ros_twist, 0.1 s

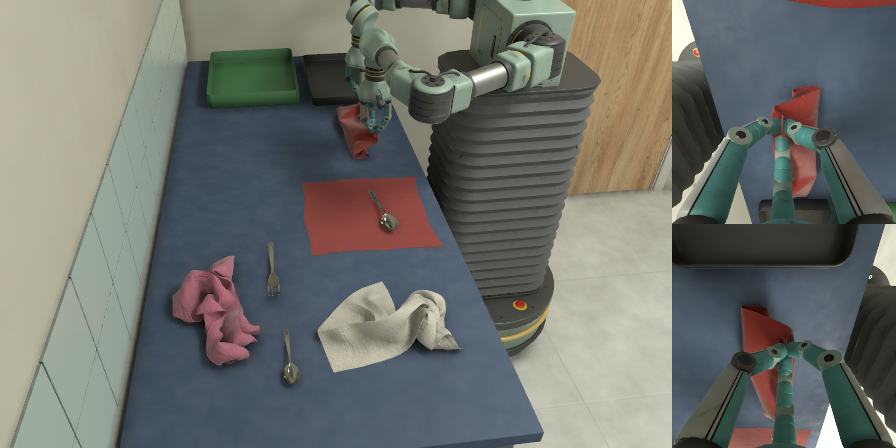R 446 -119 84, 1 1 -100, -86 50 0, 0, tips 0 -4 147, 8 6 147, -8 6 147. L 446 110 82, 1 0 -100, 87 49 0, 0, tips 0 5 147, 7 -5 147, -7 -6 147. Base. Camera 747 1569 874, -11 -79 -61, -99 13 0

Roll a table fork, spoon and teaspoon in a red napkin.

right_twist: {linear: {x: -0.031, y: 0.004, z: -0.053}, angular: {x: 0.00, y: 0.00, z: 0.00}}
right_gripper: {position: 0.052}
right_thumb: {thumb_x: 0.000, thumb_y: 0.000, thumb_z: 0.000}
right_index: {index_x: 0.000, index_y: 0.000, index_z: 0.000}
right_middle: {middle_x: 0.000, middle_y: 0.000, middle_z: 0.000}
left_twist: {linear: {x: -0.046, y: 0.009, z: -0.059}, angular: {x: 0.00, y: 0.00, z: 0.00}}
left_gripper: {position: 0.053}
left_thumb: {thumb_x: 0.000, thumb_y: 0.000, thumb_z: 0.000}
left_index: {index_x: 0.000, index_y: 0.000, index_z: 0.000}
left_middle: {middle_x: 0.000, middle_y: 0.000, middle_z: 0.000}
cmd_vel: {linear: {x: 0.000, y: 0.000}, angular: {z: 0.00}}
